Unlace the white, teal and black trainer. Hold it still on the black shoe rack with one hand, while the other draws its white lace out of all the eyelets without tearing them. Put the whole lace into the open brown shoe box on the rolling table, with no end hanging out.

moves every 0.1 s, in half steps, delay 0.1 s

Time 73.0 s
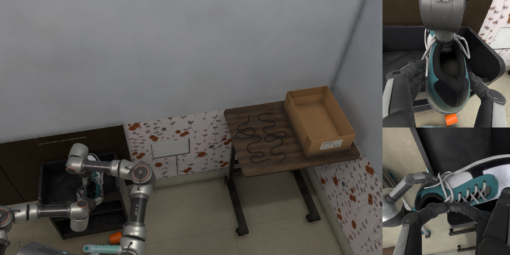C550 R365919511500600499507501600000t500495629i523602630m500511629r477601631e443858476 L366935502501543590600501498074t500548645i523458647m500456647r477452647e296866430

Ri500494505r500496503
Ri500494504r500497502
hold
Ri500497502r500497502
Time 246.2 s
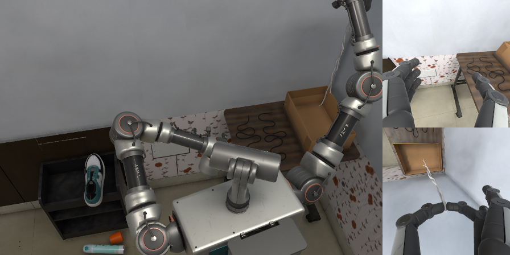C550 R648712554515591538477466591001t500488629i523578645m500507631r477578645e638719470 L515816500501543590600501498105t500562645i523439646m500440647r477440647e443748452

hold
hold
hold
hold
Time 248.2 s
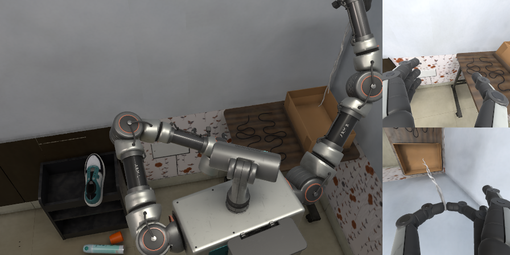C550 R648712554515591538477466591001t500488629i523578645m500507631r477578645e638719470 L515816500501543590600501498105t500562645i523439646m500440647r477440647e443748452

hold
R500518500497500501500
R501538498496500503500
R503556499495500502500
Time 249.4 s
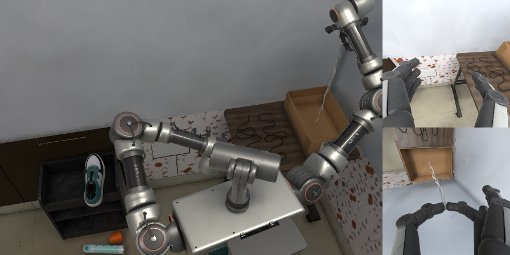C550 R648742553511595528478475594001t500488629i523578645m500507631r477578645e656738468 L515816500501543590600501498105t500562645i523439646m500440647r477440647e443748452

R502568497494502503500e523532492
R501568498491500504500e518530492
R499568497491500504500e516530495
R501570498494500503500e517532494
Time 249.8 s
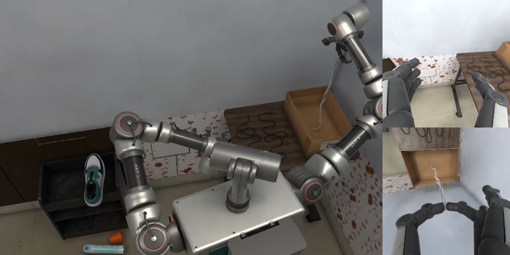C550 R649758552509597523480479596001t500488629i523578645m500507631r477578645e661745467 L515816500501543590600501498105t500562645i523439646m500440647r477440647e443748452

R501570498494500503500
R502570497494500503500
R502570497494500503500
R501570498494500503500
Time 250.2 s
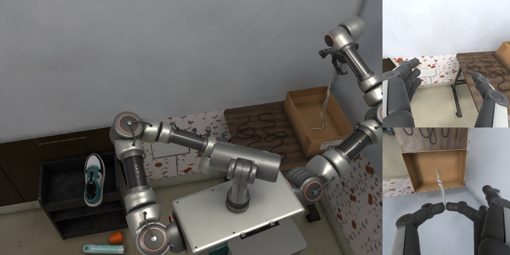C550 R649774552507598518480484597001t500488629i523578645m500507631r477578645e664753466 L515816500501543590600501498105t500562645i523439646m500440647r477440647e443748452

R501568498492500502500
R501568498492500502500
R501570498494500503500
R502570497493502505500
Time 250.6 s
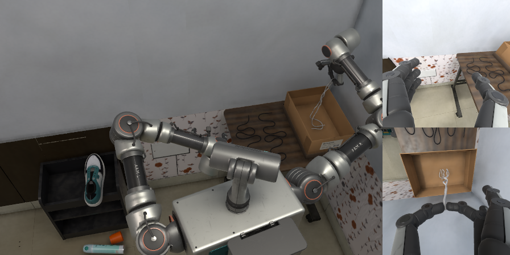C550 R649789551505599512480489597001t500488629i523578645m500507631r477578645e666759465 L515816500501543590600501498105t500562645i523439646m500440647r477440647e443748452

R502570497493502505500e506510494
R501568498494500503500e505510496
R501568498494500503500e504518497
R501570498494500503500e503520499
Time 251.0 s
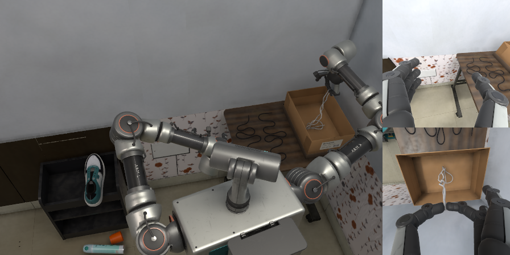C550 R649805550502600506481494598001t500488629i523578645m500507631r477578645e668763465 L515816500501543590600501498105t500562645i523439646m500440647r477440647e443748452

R501568498494500503500e501520503
R501566498495500502500
R501564498496500503500
R500556500
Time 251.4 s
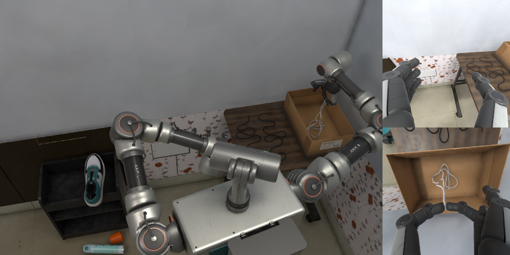C550 R649820550501600501482499598001t500488629i523578645m500507631r477578645e668767465 L515816500501543590600501498105t500562645i523439646m500440647r477440647e443748452

R501554498
R501552498500500500500
R500552500
R499552502
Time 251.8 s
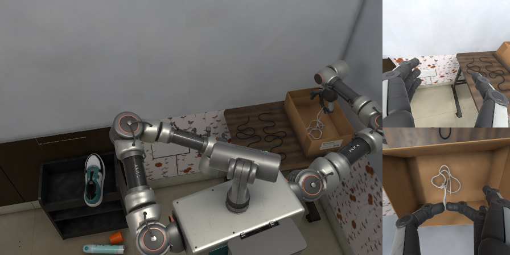C550 R649833549500600500482500598001t500488629i523578645m500507631r477578645e668769466 L515816500501543590600501498105t500562645i523439646m500440647r477440647e443748452

R500552500
R500552500
R500552500e498514508
R500552500e498518508
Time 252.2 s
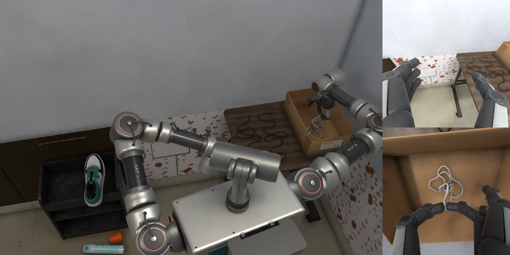C550 R649844550500600500482500598001t500488629i523578645m500507631r477578645e667771467 L515816500501543590600501498105t500562645i523439646m500440647r477440647e443748452

R500550500e496512507
R500544500e493502508
R500536500e496504507
R501520498
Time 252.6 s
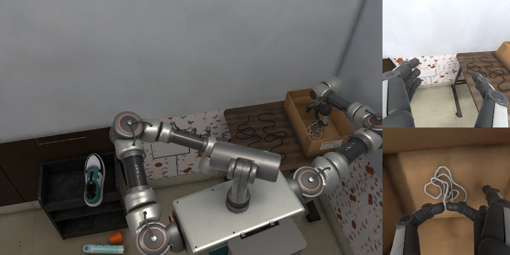C550 R649855550500600500482500598001t500488629i523578645m500507631r477578645e666773469 L515816500501543590600501498105t500562645i523439646m500440647r477440647e443748453

R501508498
hold
hold
hold
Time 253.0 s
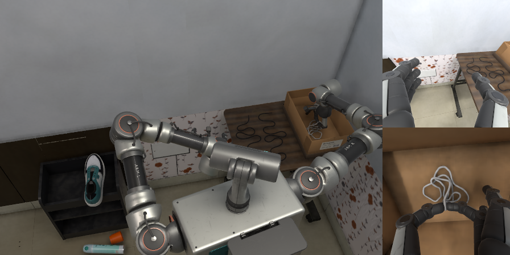C550 R649858550500600500482500598001t500488629i523578645m500507631r477578645e666774469 L515816500501543590600501498105t500562645i523439646m500440647r477440647e443748452

hold
R500498500
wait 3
Rt500506496i500502499m500488492r500502499
Rt500499498i500511495m500499496r500511494
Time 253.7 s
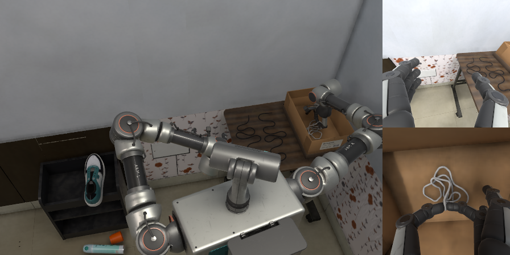C550 R649858550500600500482500598001t500488629i523578645m500507631r477578645e666774469 L515816500501543590600501498105t500562645i523439646m500440647r477440647e443748452

Rt500491500i500520488m500512499r500518490
Rt500488502m500516500r500518489
Rt500488502i500513491m500516501r500513491
Ri500509493m500509501r500509492
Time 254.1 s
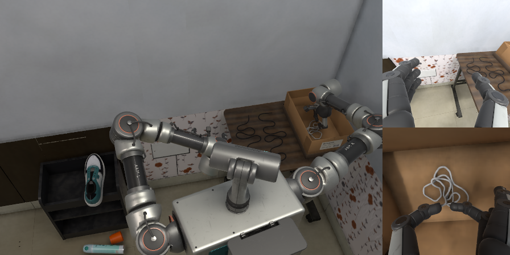C550 R649858550500600500482500598019t500480629i523595635m500517630r477595635e666774469 L515816500501543590600501498105t500562645i523439646m500440647r477440647e443748452

Rt500496500r500506495
hold
Ri500502498
hold
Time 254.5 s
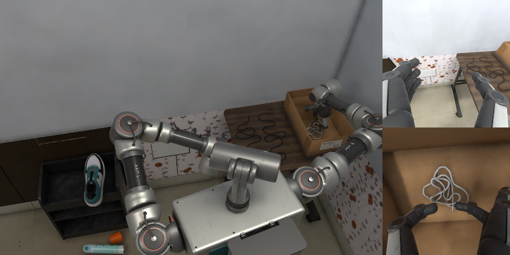C550 R649858550500600500482500598031t500475629i523601631m500523631r477603629e666774469 L515816500501543590600501498105t500562645i523439646m500440647r477440647e443748452

hold
Rt500501500
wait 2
R498482499
R499462497
R497440496
R498424495
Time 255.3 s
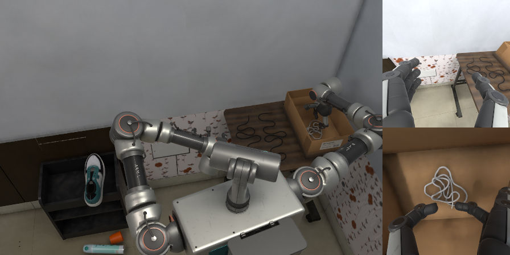C550 R649852549500600500482500598030t500476629i523601631m500523631r477602629e667773467 L515816500501543590600501498105t500562645i523439646m500440647r477440647e443748452

R496412495
R496408495
R496408495
R497410494
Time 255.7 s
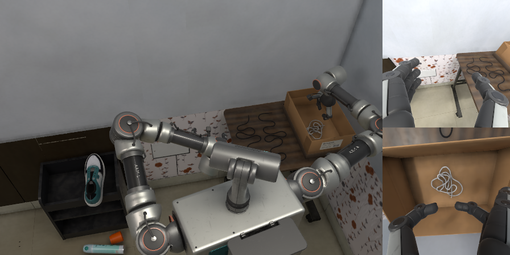C550 R648835548500600501482499598030t500476629i523601631m500523631r477602629e669772464 L515816500501543590600501498105t500562645i523439646m500440647r477440647e443748452

R497414494
R496420495
R497438498e493478508
R498460499
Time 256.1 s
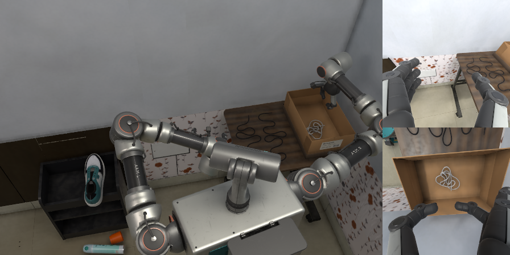C550 R648816547500600501482499598030t500476629i523601631m500523631r477602629e669769464 L515816500501543590600501498105t500562645i523439646m500440647r477440647e443748452

R498480499
hold
R500500500
hold
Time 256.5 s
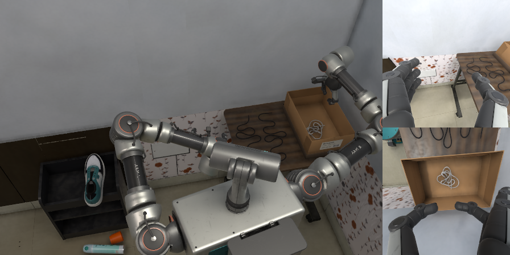C550 R647810547500600500482499598030t500476629i523601631m500523631r477602629e668767464 L515816500501543590600501498105t500562645i523439646m500440647r477440647e443748453

hold
hold
hold
hold
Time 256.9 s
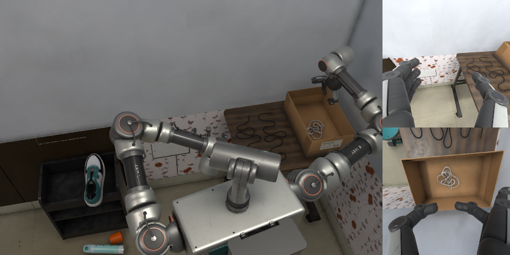C550 R647810547500600500482500598030t500476629i523601631m500523631r477602629e668767464 L515816500501543590600501498105t500562645i523439646m500440647r477440647e443748453

hold
hold
hold
hold
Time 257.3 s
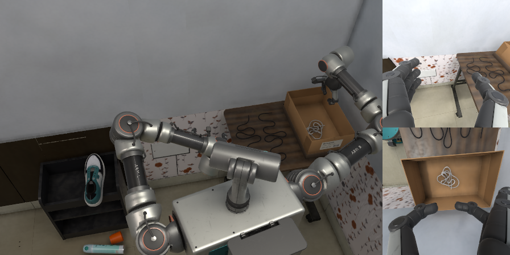C550 R647810547500600500482500598030t500476629i523601631m500523631r477602629e668767464 L515816500501543590600501498105t500562645i523439646m500440647r477440647e443748453

done
